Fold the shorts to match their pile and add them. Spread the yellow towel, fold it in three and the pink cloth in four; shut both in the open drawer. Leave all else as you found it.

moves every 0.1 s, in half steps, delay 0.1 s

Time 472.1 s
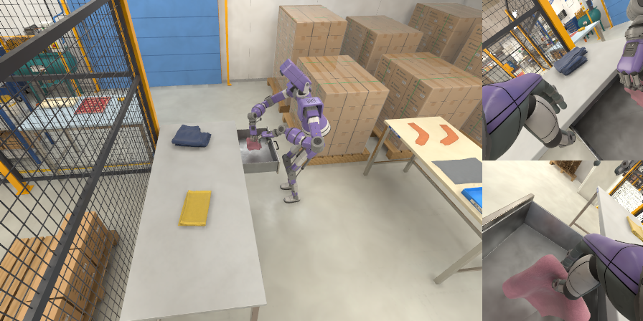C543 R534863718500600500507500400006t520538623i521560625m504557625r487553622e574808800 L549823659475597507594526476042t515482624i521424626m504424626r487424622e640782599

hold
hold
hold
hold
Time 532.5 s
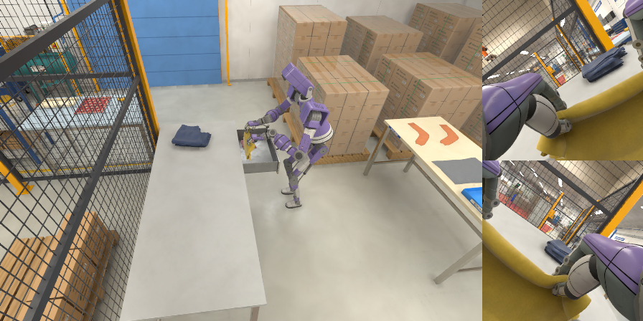C543 R517840716448585492416448486004t515530626i526548625m505551626r488548622e601824788 L522840672448586497585552505006t516464624i522443625m505442625r488447622e621829624

R486530498500502504500 L486530498499498506500e505502505
R486530498499500506500 L486530496499500506500e505504509
R488530499499500506500 L488532499501500504500
R490530501 L490530499501498504500
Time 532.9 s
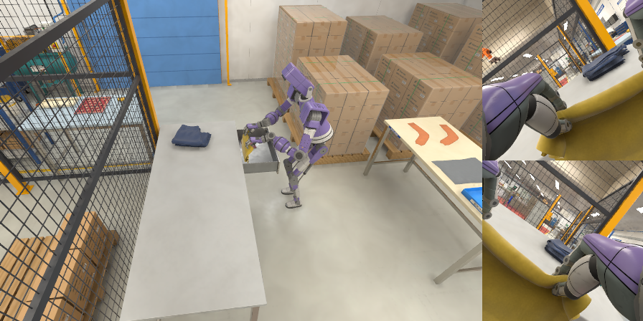C543 R513847715445583492418444487004t515530626i526548625m505551626r488548622e602826785 L519847672445583496583555505006t516464624i522443625m505442625r488447622e622830625

R490530501500502502500 L490530499500498504500
R492532499500500502500 L492532499
R494532499500500502500 L494532499500500502500
R496532500 L494532499
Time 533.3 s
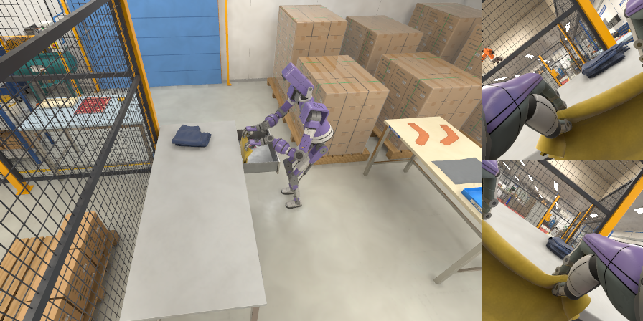C543 R511854715444582492419443488004t515530626i526548625m505551626r488548622e604828783 L516853672443582496582557506006t516464624i522443625m505442625r488447622e624832628

R496532500 L496532498
R496532500 L496532498
R498532502e503504494 L498532500e501502506
R500534500e503504494 L500534500e501502506
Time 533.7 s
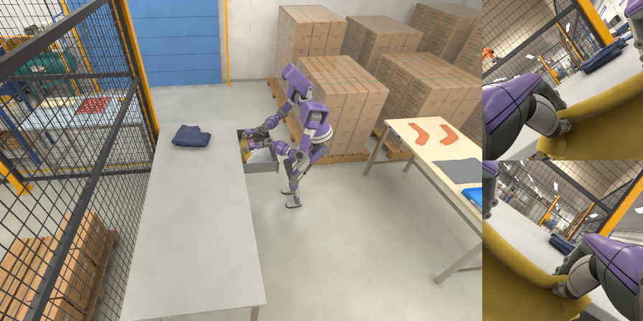C543 R511861715443582492419443488004t515530626i526548625m505551626r488548622e606829781 L515860671443582496582557506006t516464624i522443625m505442625r488447622e625833630

R506530501 L506530499500500498500
R514528502500500496500 L514530500
R520524502501500494500 L518524502500500496500
R522522503501500494500 L522522503499500494500
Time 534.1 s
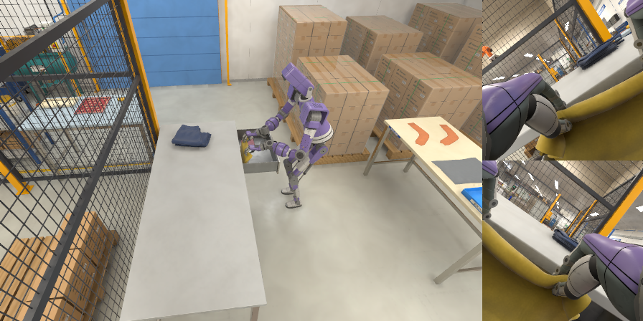C543 R512867715445583492418444488004t515530626i526548625m505551626r488548622e607830780 L517867672444583496582556506006t516464624i522443625m505442625r488447622e626833632

R524522505501500494500 L524520503499500494500
R524522505501500494500 L524522503501500492500
R522522503503500494500 L522522503501500492500
R520524502503500492500 L522524501501500492500
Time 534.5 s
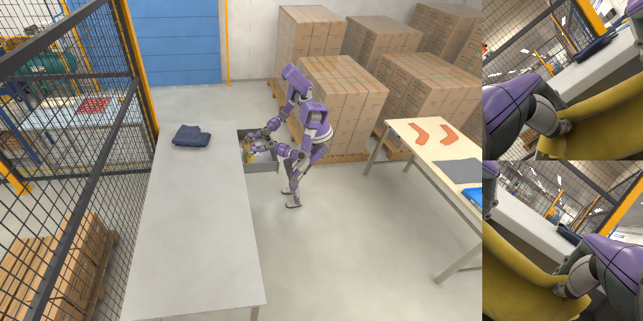C543 R518872716448585492416448488004t515530626i526548625m505551626r488548622e610831780 L522872672448585497585552506006t516464624i522443625m505442625r488447622e629834632

R520524502501500492500 L520526500501500492500
R518524502501500492500 L518524502499500492500
R516524502501500492500 L518522502499500492500
R514520502501500492500 L516520502501498494500
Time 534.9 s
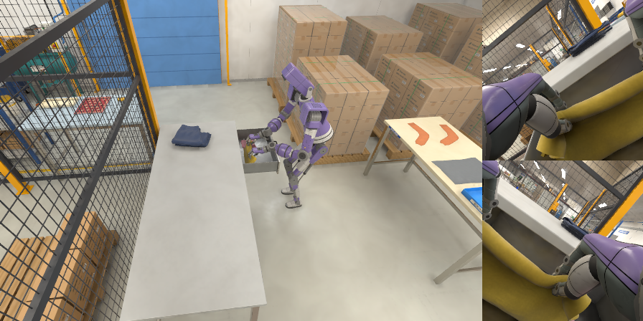C543 R522877716453588493413453487004t515530626i526548625m505551626r488548622e613831781 L527877673453588497588547506006t516464624i522444625m505442625r488447622e632834632

R512516501 L510516499500498496500e500500496
R508510501502500496500 L506512501500500496500e497498494
R504504500
R500500500
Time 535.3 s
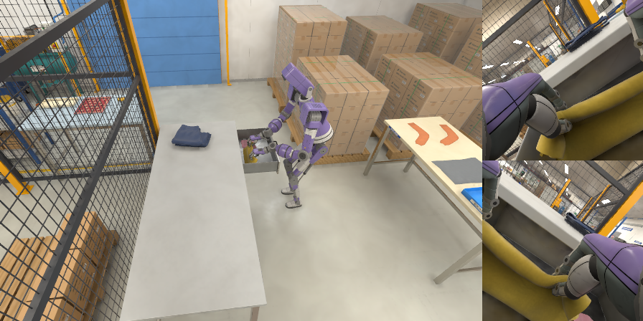C543 R524880717456590494411456487004t515530626i525548625m505551625r488548622e614832781 L529881673456590497589544507006t516464624i522444625m505442625r488447622e632834631

hold
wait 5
R502504500 L502504498500500498500
R504508502500500498500e496498503 L506508499
R508512503501502494500e496498503 L508512501499500496500
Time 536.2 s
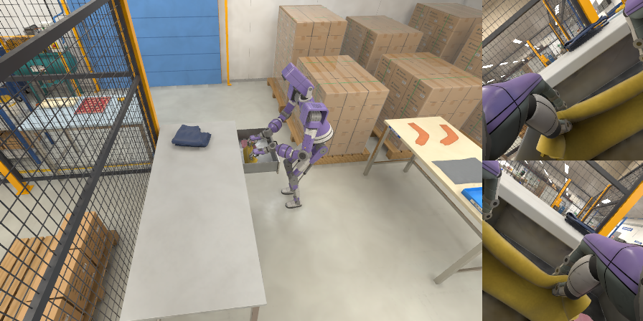C543 R524881717456590494411456487004t515530626i525548625m505551625r488548622e614832780 L529881673456590497590544507006t516464624i522444625m505442625r488447622e632834631

R510516503501502494500 L510516501499500494500
R512520503501500494500 L512520501501500492500
R514524504501500492500 L516524502501500492500
R514524504501500490500 L516522502501500492500
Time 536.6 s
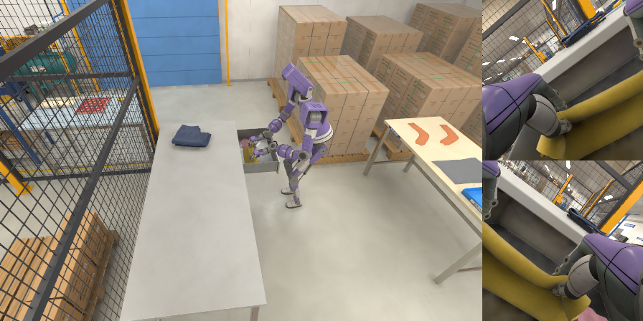C543 R527884717460591494409459487004t515530626i525548625m505551625r488548622e614832781 L532884673460592497591540507006t516464624i522444625m505442625r488447622e633834632

R516524502501500490500 L516522502501500490500
R516522502501500490500 L514522500499500490500
R516522502501500490500 L514524500499500490500
R514522504501500490500 L516522502501500490500
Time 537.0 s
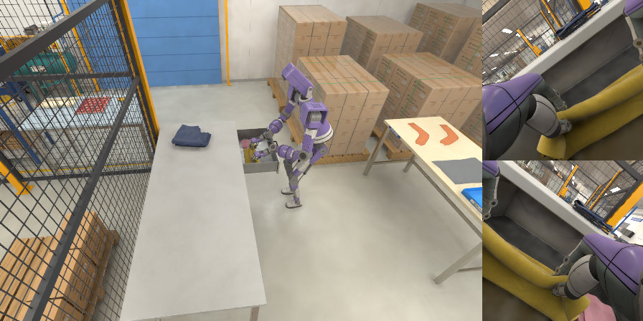C543 R530890717466594495407466487004t515530626i525548625m505551625r488548622e614832781 L535890674466594497594534507006t516464624i522444625m505442625r488447622e633835632

R516524502501500488500 L516522502501500488500
R516522502503500488500 L516522500501500488500
R514520502503500488500 L514520500499500490500
R512518501501500490500 L514518502499500490500
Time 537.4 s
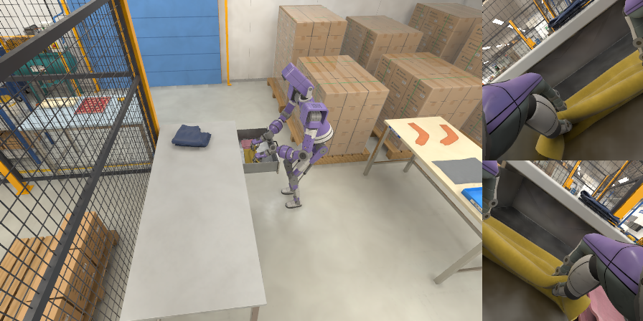C543 R534895718474596496404474487004t515530626i525548625m505551625r488548622e614832780 L539895674474597498596526507006t516464624i521444625m505442625r488447622e633835632

R510514503501500492500 L510514501501500492500
R508512501501500492500 L508512501501500494500
R506508501 L506508501501500494500
L502504500
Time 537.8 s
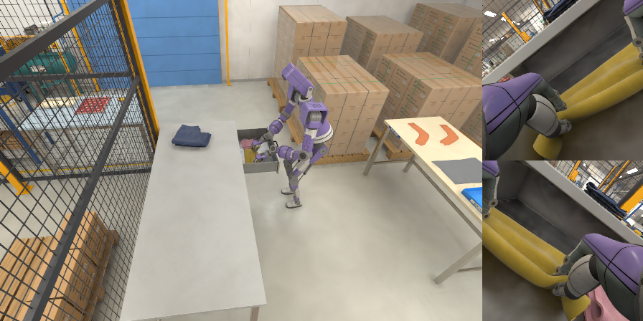C543 R536898718480598497403480487004t515530626i525548625m505551625r488548622e614832780 L542898674480598498598521507006t516464625i521444625m505443624r488447622e633835632

hold
hold
hold
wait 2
R504502502503500494500t503528490i494491496m499495497r500501500e487494506 L506500501500500496500t501481493i499509497m500504499r500499500
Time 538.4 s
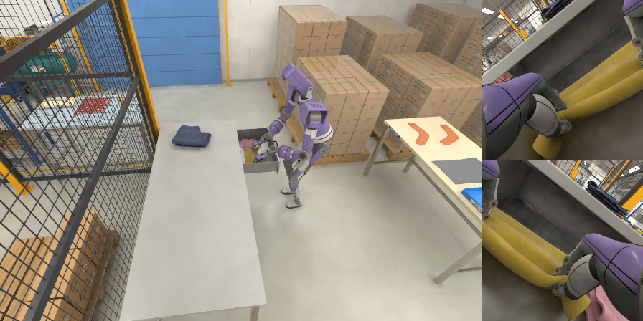C543 R537898718481598497403480487004t515530626i525548625m505551625r488548622e614832780 L542898675481598499598519507006t516464625i521444625m505443624r488447622e633835632

R510502503503498488500t502522494i495496498m499498498r500503500e485492508 L510500501501500490500t501489496i499504499m500502500r500497500
R516500502504498486500t501508498i497507500m499507500r500509500e491494507 L514500500499500488500t500503499i500493500m500494500r500493499
R520500504504500486500t502509498i500507501m500503500r500506499e495496507 L520500500499500488500t499502500i500496501m500498501
R524498503501500488500t502504498i500510499m501508500r500509499e497496510 L524498501501500488500t499507500i500491500m499493500r500492500
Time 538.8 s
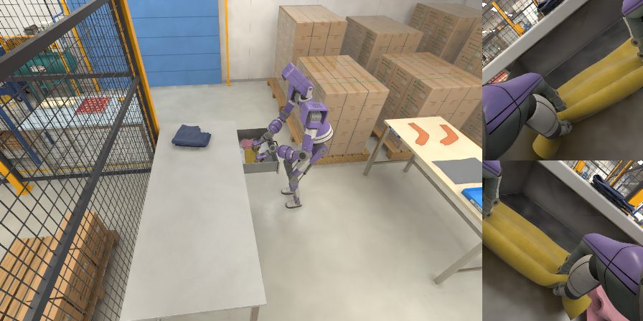C543 R540899719488599499402488486008t514531626i521554626m504555625r488554622e612831781 L545899675487599499599513507012t516466624i521440625m504439625r488442621e632834631

R526496503501500488500t502497498i499514498m501512500r500508499 L526494503502500486500t499513500i499487500m499488500r500487500
R520486502501500490500t501489498i499520497m501517499r500512500 L520484502501500490500t499520499i499480499m500485499r500488500
R512476501501500494500t501481498i499524496m501521498r500514501 L512476501501500494500t500518500i500483500m500485500r500486500e498494486
R506468501500500496500t500481500i500517500m500517500r500517501 L506470501t500516500i500485500m500484500r500483501
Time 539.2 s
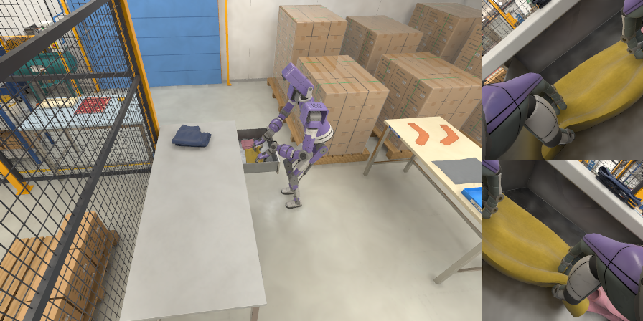C543 R544897719496600500401496486030t516526624i521573624m505571625r487565621e612830784 L550896675495600500600505507043t515482624i521423625m504426625r488429621e633834629

R504466499t499482501i500512502m499515501r500520500 L504466502500500498500t500510500i500491500m500487500r500485501
R502466498t499488501m499509501r500516500 L504466500m500492500r500489500
R502466500 L502468500i500498500
R502466502r500504500 L502468500
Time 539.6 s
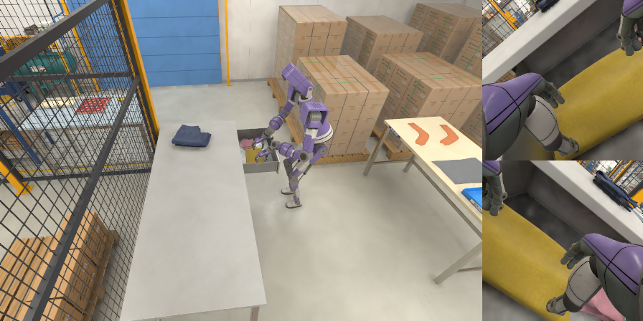C543 R546889719497600500401497486068t515506624i521589625m504588625r487587622e612829786 L551889675496600500600504507069t514495624i521411625m504411625r487412622e633833627

R501466504500498502500 L500468498500502502500
R501468504 L500468498
R502466502500500502500 L502468498500502502500
R502466502500500504500 L500468498500502502500
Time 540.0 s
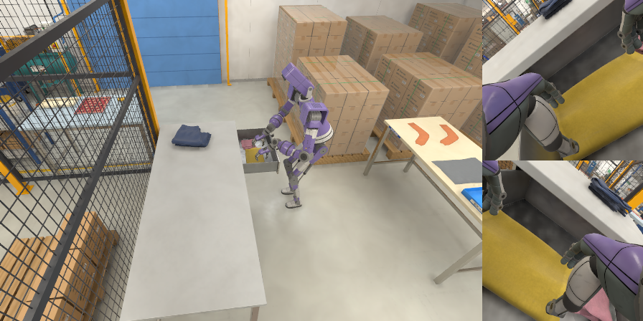C543 R546882720496600500401496485070t515504624i521589625m504589625r487590622e611827789 L551882675495600500600505506070t514495624i521411625m504411625r487410622e633832625

R501468504500498504500e494490515 L500468496500502502500
R499468506 L502468496500504504500e496492483
R499468506500498502500 L502468496e496492483
R501468504500498504500 L500466496500504502500e496492485
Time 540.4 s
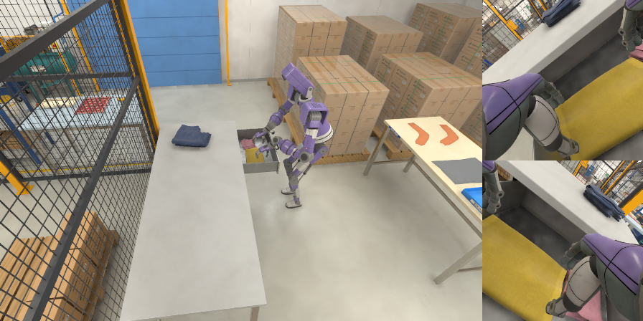C543 R546874721493600499402493484070t515504624i521589625m504589625r487590622e610825791 L551875674493600500600507504070t514495624i521411625m504411625r487410622e633831622

R503468506 L500466496500504504500e497492488
R503468508500498502500 L503468494500504504500
R501470508500498504500 L503468494500504504500
R501472510500498504500 L503468492500504504500
